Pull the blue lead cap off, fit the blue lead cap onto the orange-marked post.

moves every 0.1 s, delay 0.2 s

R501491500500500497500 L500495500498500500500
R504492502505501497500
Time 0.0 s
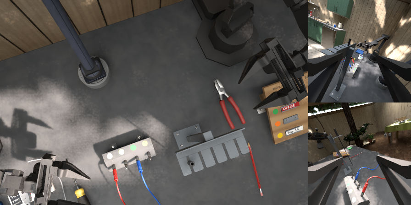C581 R459673224599510487485526405066 L548651277420508441442466574066

R508493505513503496493
R515498510526506494500
R521503514539509493494
R525507515549513492500
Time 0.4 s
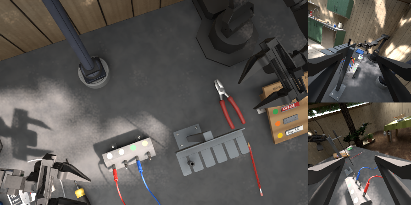C581 R460674224598510485482533407059 L548651277420508441442466574066

R526511513555517492495
R526512512558520491500
R525514510559522491494
R523513510558523490500
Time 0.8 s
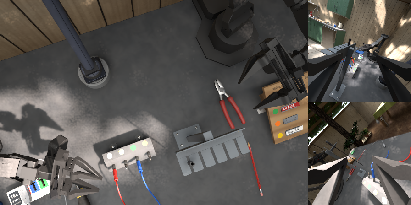C581 R466679228596515477474576440048 L548651277420508441442466574066

R522512509558525489495
R520511509557526489500
R518511510557527489494
R516510510556528488500
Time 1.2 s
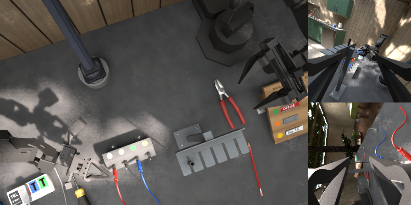C581 R473686231590526465474596505037 L548651277420508441442466574066

R516510510555529488495
R516509508555531487500
R516509505554532487497
R516508503554533487500
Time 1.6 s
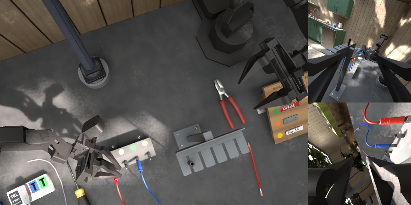C581 R477692233581542458495576565026 L548651277420508441442466574066

R515507503553534488500
R514506502553534488500
R513505500553535488500
R511503499549534489500
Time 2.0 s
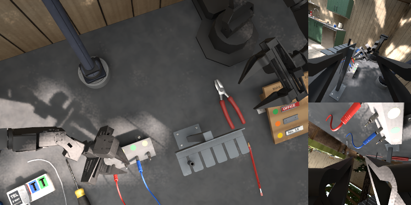C581 R481698235571558460530527592023 L548651277420508441442466574066

R510501499544531490500
R508499500534524492500
R508498499523517494500
R507496498513510495500
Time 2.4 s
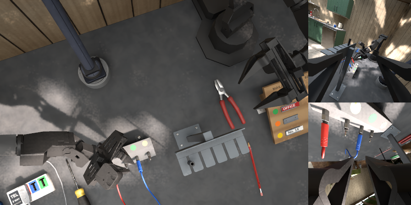C581 R483702235563571470562477575023 L548651277420508441442466574066

R507493498507506496500
R506491498
hold
hold
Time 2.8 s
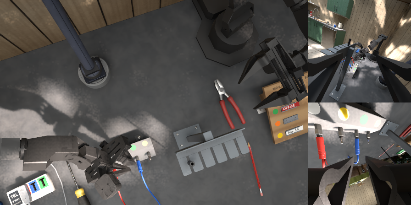C581 R483704235561574473569466563023 L548651277419508441442466574066

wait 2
R509496496
R513504495
R516510493501501498500
R517512491
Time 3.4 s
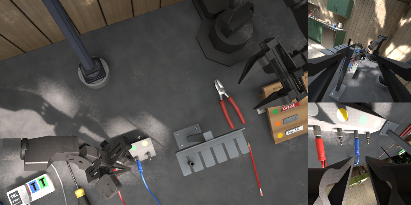C581 R484706235561575474570465563023 L548651277419508441442466574066

R518511491
R519510491
R518505493500502497500
R516500494500501497494
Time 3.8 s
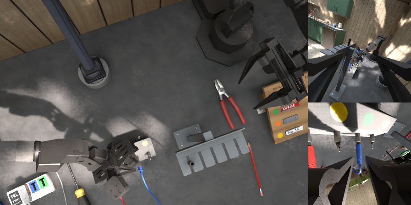C581 R487713234560576474570465562023 L548651277419508441442466574066

R512495495500501497500
hold
hold
R507488497500501497483
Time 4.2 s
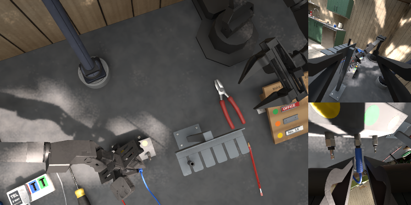C581 R490717233560576474571465561017 L548651277419508441442466574066

R506488497
hold
hold
hold
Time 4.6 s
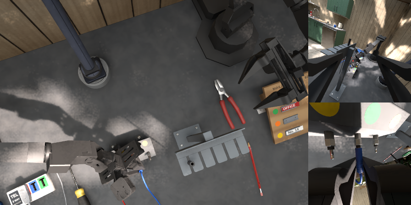C581 R490717232559576473571466561007 L548651277419508441442466574066

hold
R507477488499501495500
R508466479499503493500
R509459469498504491500
R510453460497506490500
R510447452496507488500
R510441445496509487500
R509436439495510486500
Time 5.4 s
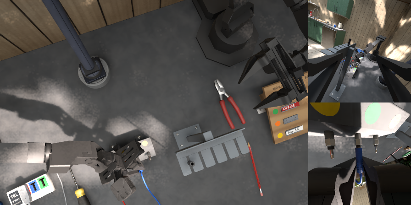C581 R490717232559576474571466561007 L548651277419508441442466574066

R509433434
R508433434496510485500
R505446446
hold
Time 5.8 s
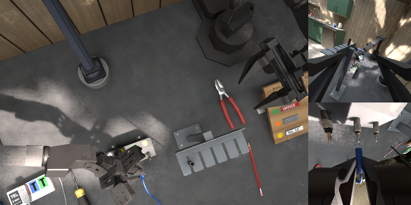C581 R491710224562572469572464559007 L548651277419508441442466574066

hold
hold
hold
hold
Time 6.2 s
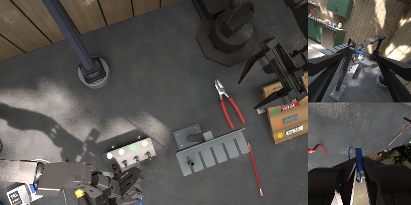C581 R491706215562570465574462555007 L548651277419508441442466574066

R510481507499498497500
R515487513500497499500
R524490525501495501500
R531496536502493503500
R531500543502492503500
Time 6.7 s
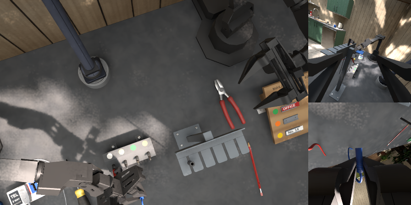C581 R492705216562571466574462556007 L548651277419508441442466574066

R527504545503492503500
R517506536502494501500
R508506525501496500500
R503502514
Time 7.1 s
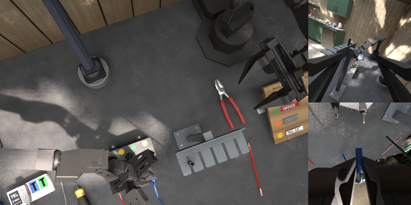C581 R500710228559576472572466561007 L548651277419508441442466574066

R501499507
R501498505
hold
hold
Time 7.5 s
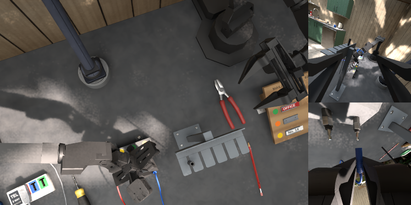C581 R500713232559576474571466562007 L548651277419508441442466574066

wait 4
R503495504500500498500
R503497506
R502497507
R502497508
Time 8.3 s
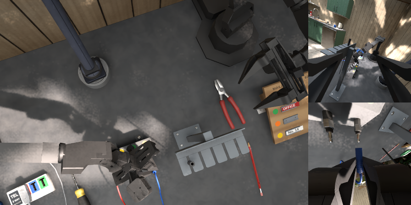C581 R500713233559576474571466562007 L548651277419508441442466574066

R501498511
R501501514501498499500
R501503518501497500500
R500505521
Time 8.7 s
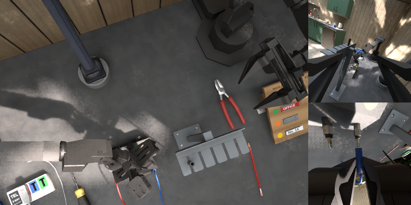C581 R500715234559576474571466561007 L548651277419508441442466574066

R500506522
R500506522501496500500
R500506522501496501500
hold
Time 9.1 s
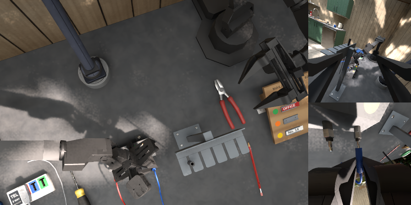C581 R500715234559576473571466561007 L548651277419508441442466574066

hold
R502496518501497499500
R504488516501498497500
R504488518
R503490521501497498500
R503492523
R502495525501496499500
R502495525
hold
R502495525
hold
R502497527
R499509535502495501500
R497523545502493504500
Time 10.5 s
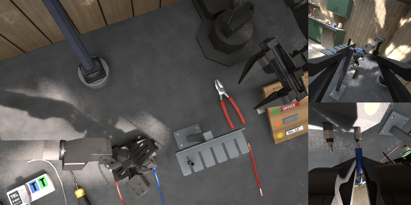C581 R500716234559576473571466561007 L548651277419508441442466574066

R493531556502492505500
R490535563503491506500
R488538568503490507500
R486540572503489509500
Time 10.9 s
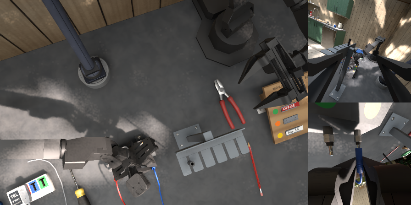C581 R500717235559576473572465560007 L548651277419508441442466574066

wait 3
R486542576503489509500
R486545579
R485545580
hold
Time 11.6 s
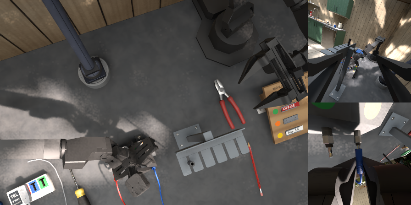C581 R500717235560575473572464560007 L548651277419508441442466574066

hold
R485545582504487510500
R484547585
hold
R484548586
hold
R504485500500500497500
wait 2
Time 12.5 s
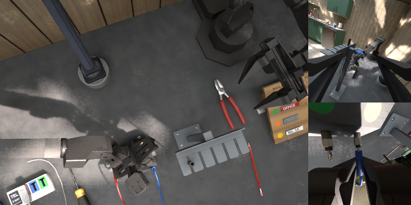C581 R500718235560575473572464559007 L548651277419508441442466574066

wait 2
R505484501500499496512
R505481501
R505473498499498496500
R504466495498498496500
R505464493498498495500
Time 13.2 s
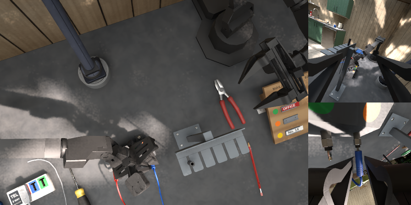C581 R500717235560575473572464560019 L548651277419508441442466574066

hold
hold
hold
hold
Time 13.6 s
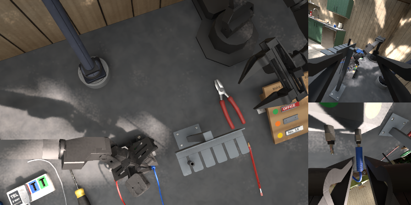C581 R499716235560576473571466562019 L548651277419508441442466574066

R507470496500500494497
R507468495500500494481
hold
hold
R507469494
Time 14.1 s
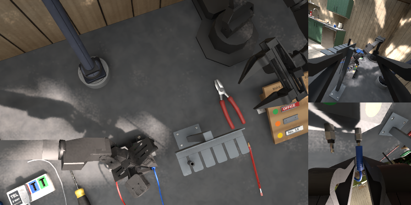C581 R499715235560576474571466562008 L548651277419508441442466574066

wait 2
R503484516501497496500
R500497535502494499500
R497505548502492501500
R494511559503491502500
R491515567503490504500
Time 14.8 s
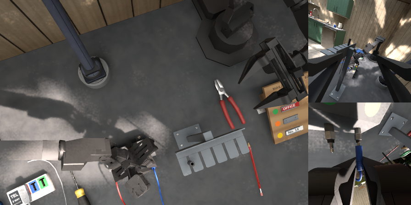C581 R499715235560576474571465562007 L548651277419508441442466574066

R490518573503489505500
R489520576
R488522579503488506500
R488522579
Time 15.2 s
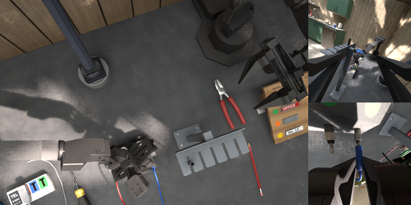C581 R499716235560576475570464561007 L548651277419508441442466574066

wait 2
R493517560502490504500
R497514544502493503500
R501506530501495501500
R504496516501497498500
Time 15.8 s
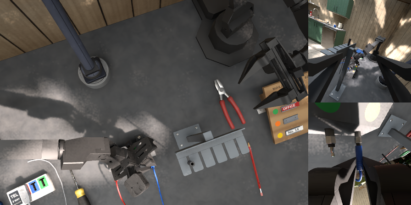C581 R499716235560576475570464561007 L548651277419508441442466574066

R507481502500499495500
R510466490499501493500
R511461484499502492500
R511459481499503491500
R512458480
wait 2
R510468490499501493500
R509477499500500495516
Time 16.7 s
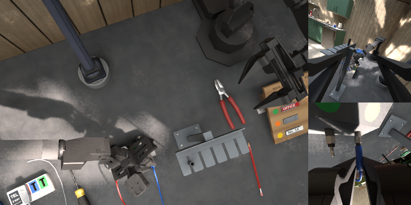C581 R499716235560576475571465561007 L548651277419508441442466574066

R508479501500499495500
hold
hold
R504482502
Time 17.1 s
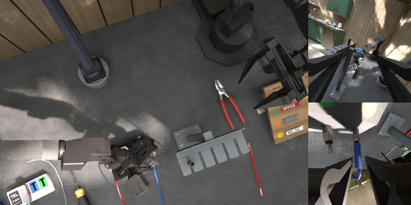C581 R500715235560576475571464561023 L548651277419508441442466574066

R499476505
R491469509500499497540
R483456513500499496540
R477444517499498496540
R475440517
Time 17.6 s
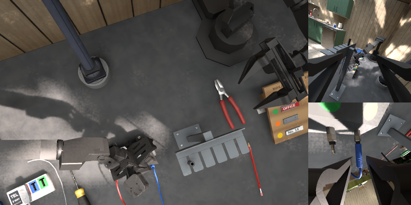C581 R498714236560576475571464561030 L548651277419508441442466574066

R474443514
R479450510
R485459507
R491468505
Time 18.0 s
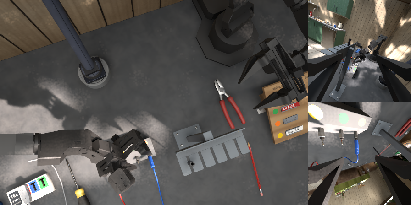C581 R490702240561576475570464562066 L548651277419508441442466574066

hold
hold
hold
hold
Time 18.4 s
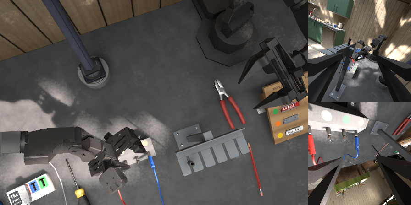C581 R487697241561576475570464562066 L548651277419508441442466574066

hold
hold
hold
hold
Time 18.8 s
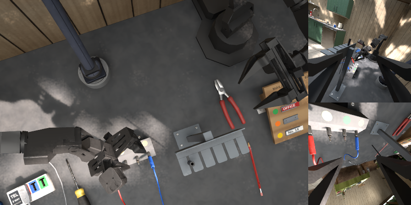C581 R487697241560576475570464562066 L548651277419508441442466574066

hold
hold
hold
hold
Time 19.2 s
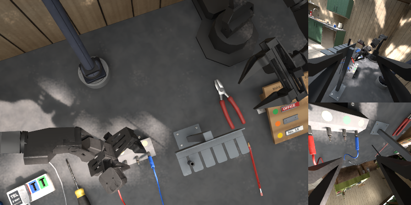C581 R487697241560576475570464562066 L548651277419508441442466574066

done
